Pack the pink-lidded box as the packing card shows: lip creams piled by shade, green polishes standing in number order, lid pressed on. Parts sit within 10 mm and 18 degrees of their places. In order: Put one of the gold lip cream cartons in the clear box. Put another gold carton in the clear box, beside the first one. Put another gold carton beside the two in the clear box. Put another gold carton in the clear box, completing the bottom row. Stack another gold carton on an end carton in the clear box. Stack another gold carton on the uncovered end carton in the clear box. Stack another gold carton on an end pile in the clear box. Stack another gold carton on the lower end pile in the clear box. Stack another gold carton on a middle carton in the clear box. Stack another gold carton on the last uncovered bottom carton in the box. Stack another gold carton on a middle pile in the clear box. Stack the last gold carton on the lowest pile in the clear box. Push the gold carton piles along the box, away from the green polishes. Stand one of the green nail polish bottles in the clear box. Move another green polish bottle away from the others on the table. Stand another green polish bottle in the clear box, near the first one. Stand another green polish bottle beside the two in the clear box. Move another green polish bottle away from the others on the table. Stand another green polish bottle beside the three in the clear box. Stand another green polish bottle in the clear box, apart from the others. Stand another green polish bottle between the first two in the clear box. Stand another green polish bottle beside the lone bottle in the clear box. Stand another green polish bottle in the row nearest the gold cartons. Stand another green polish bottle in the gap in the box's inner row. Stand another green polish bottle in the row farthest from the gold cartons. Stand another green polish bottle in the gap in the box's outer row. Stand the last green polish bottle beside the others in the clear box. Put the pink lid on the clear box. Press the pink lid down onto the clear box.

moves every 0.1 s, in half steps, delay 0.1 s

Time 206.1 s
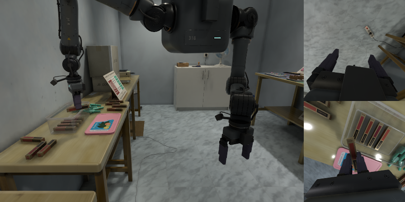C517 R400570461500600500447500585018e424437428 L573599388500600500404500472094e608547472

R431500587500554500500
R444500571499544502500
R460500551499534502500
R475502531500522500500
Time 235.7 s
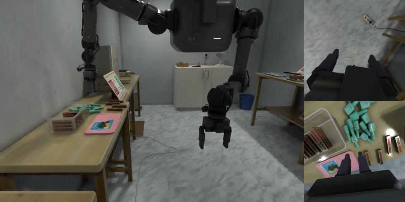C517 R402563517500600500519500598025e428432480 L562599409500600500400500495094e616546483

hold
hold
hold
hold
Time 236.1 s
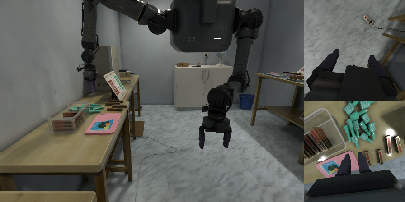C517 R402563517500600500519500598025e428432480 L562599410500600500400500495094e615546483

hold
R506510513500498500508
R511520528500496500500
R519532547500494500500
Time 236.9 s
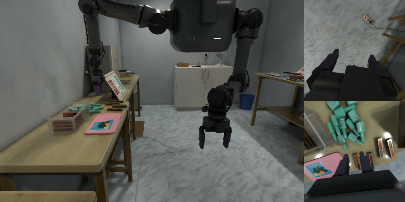C517 R409573534500600500512500599033e424444486 L562599410500600500400500495094e615546483

R539542589500488500500
R536540585500490502500
R533536581500490502500
R527528564500492500500
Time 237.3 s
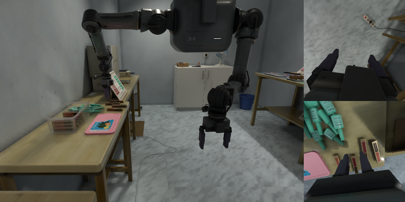C517 R418582553500600500504500600033e421463494 L562599410500600500400500495094e615546483

R519520545500496500500
R511512526
R505506513500498500500
R502502504
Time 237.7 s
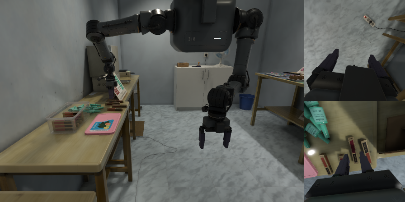C517 R421586561500600500501500600033e421474501 L562599410500600500400500495094e615546483

hold
hold
hold
R500516496
R503532494
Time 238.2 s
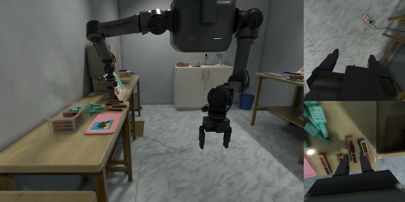C517 R421586562500600500500500600033e422475501 L562599410500600500400500495094e616546483

R505544495
R502546496
R500534498
R498520500
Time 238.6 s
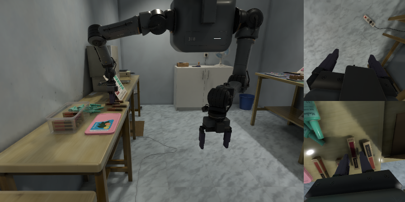C517 R422596561500600500500500600033e422480503 L562599410500600500400500495094e616546483

R500510500
hold
hold
hold
R498500500500500500493
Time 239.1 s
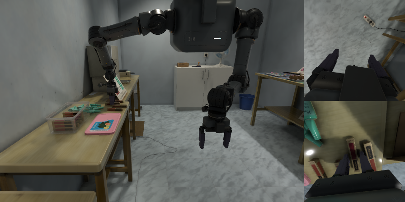C517 R422598561500600500500500600033e423481503 L562599410500600500400500495094e616546483

hold
hold
hold
hold
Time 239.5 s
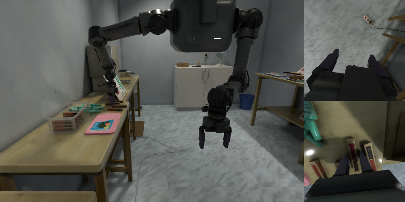C517 R422598561500600500500500600026e423481503 L562599410500600500400500495094e616546483

R500500500500500500493
hold
R500500500500500500493
hold
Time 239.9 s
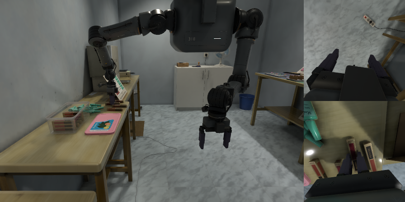C517 R422598561500600500500500600019e423481503 L562599410500600500400500495094e616546483

hold
R500496500
R500480500
R500458500
R498432498
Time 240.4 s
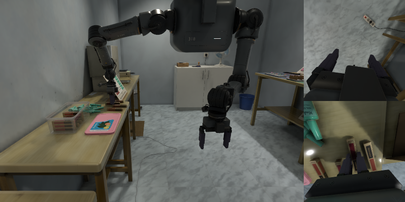C517 R422597561500600500500500600018e422480503 L562599410500600500400500495094e616546483

R494416487
R477424457500498500500
R463442423
R457454402
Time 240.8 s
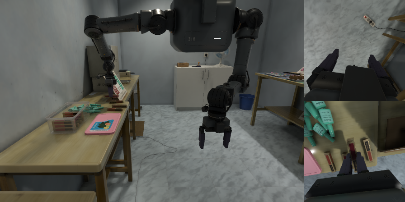C517 R420580557499600500499500600018e421467497 L562600410500600500400500495094e616546483

R454462398
R452470397500498500500
R452476397
R452486397
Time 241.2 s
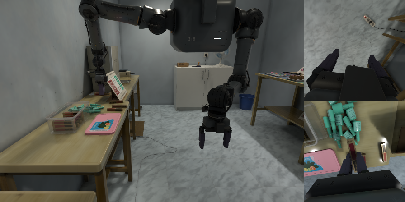C517 R410571534500600500498500600018e423446486 L562599410500600500400500495094e616546483

R450496395500498498500
R451500393
R451500393
R451500393500498502500
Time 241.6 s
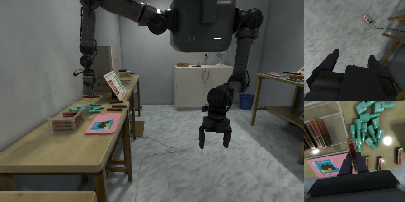C517 R400569514500600500497500600018e427436480 L562599410500600500400500495094e616546483

R450500395
R454500400
R457500406
R465502423
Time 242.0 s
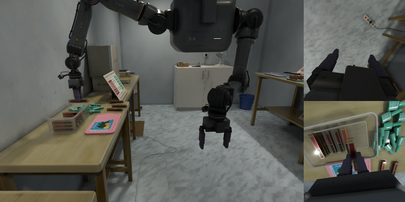C517 R388570488500600500496500600018e428434477 L562599410500600500400500495094e616546483

R475502445500498500500
R484500468
R492500485
hold
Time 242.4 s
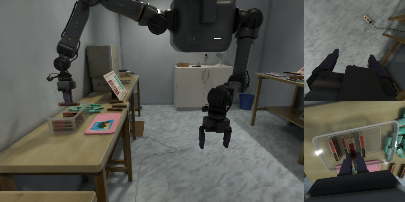C517 R382570475500600500495500600018e428436476 L562599410500600500400500495094e616546483

hold
R500500500
hold
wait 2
R500518500
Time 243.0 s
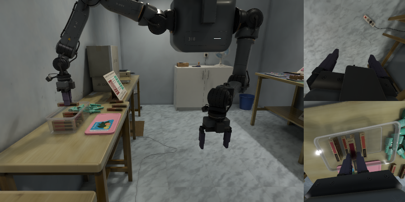C517 R382570474500600500495500600018e428437476 L562599410500600500400500495094e616546483

R498540498
R500566500
R500580500
R500572500
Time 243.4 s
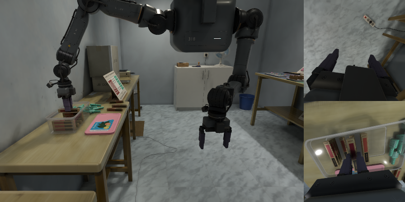C517 R382581474501600500495500600018e425444478 L562599410500600500400500495094e616546483

R500552500
R498534498
R498518500
R500508500
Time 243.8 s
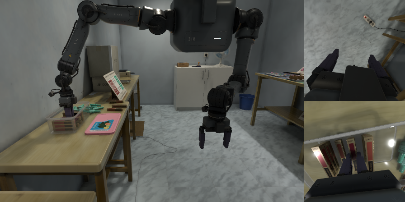C517 R381591474500600500495500600018e422455482 L562599410500600500400500495094e616546483

hold
R500500500
hold
R500498500500500500514
R500500500500500500507
hold
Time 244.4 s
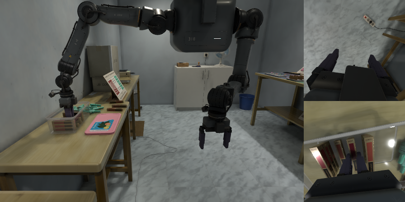C517 R382592474500600500495500600018e422456482 L562599410500600500400500495094e616546483

R500500500
R500496500
R500478500
R500456500
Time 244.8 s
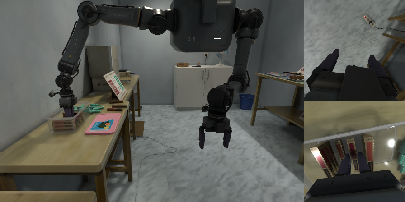C517 R382591474500600500495500600025e422456482 L562599410500600500400500495094e616546483

R498428500
R502410502e524422469
R516406516e530416471
R536420539500502498500
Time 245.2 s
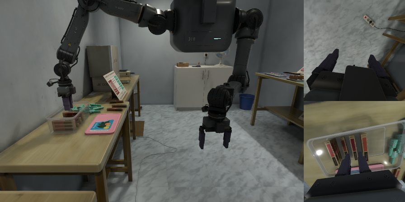C517 R382574475499600500495500600025e426442477 L562599410500600500400500495094e616546483

R557458563500504498500
R575496582500504500500
R584512589500506500500
R584512589
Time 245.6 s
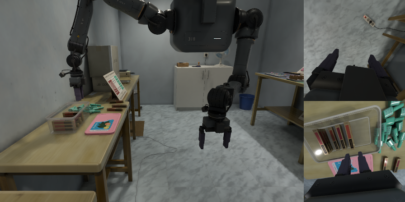C517 R396567489499600500498500600025e430430476 L562599410500600500400500495094e615546483

R580512586500504498500
R580518588500506498500
R578532586
R575546582500504500500
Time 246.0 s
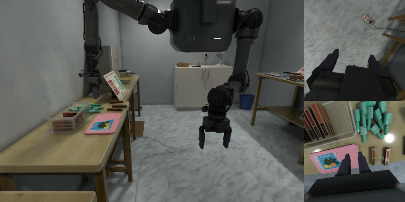C517 R411570506500600500502500600025e429431479 L562599410500600500400500495094e615546483

R569554575500504500500
R562556568500504500500
R550548556500504500500
R537534541
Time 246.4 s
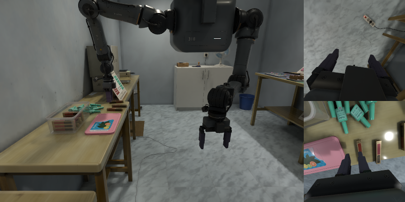C517 R428582525500600500505500600025e423446486 L562599410500600500400500495094e615546483

R521520523
R509510511
hold
hold
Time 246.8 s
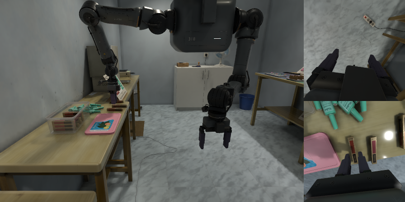C517 R432586530500600500506500600025e421454489 L562599410500600500400500495094e615546483

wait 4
R500500498
hold
hold
hold
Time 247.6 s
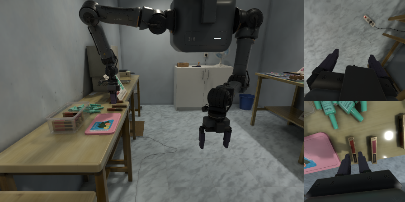C517 R432586529500600500506500600025e421454489 L562599410500600500400500495094e616546483

R502516498500502500508
R504532497
R504542497500500500500
R502544498
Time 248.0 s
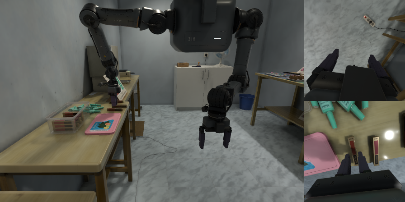C517 R433591529500600500506500600025e421457490 L562599410500600500400500495094e616546483

R500536498
R500522500
hold
R500502500
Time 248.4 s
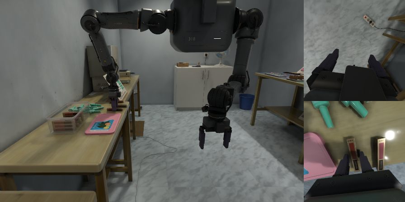C517 R433598528500600500506500600033e421463492 L562599410500600500400500495094e616546483

hold
hold
R500500500500500500493
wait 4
R500500500500500500493
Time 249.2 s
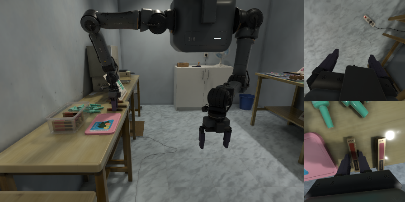C517 R433598528500600500506500600026e421463492 L562599410500600500400500495094e616546483

hold
R500500500500500500493
hold
hold
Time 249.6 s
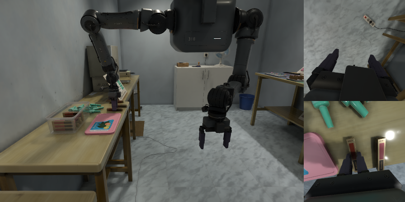C517 R433598528500600500506500600018e421463492 L562599410500600500400500495094e616546483

R500496500
R500480500
R498458500
R495432495
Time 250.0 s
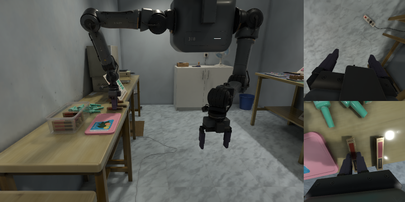C517 R433595528500600500506500600018e421462492 L562599410500600500400500495094e616546483

R490414487
R472416464500498500500
R453428440500496500500
R439444420500496498500
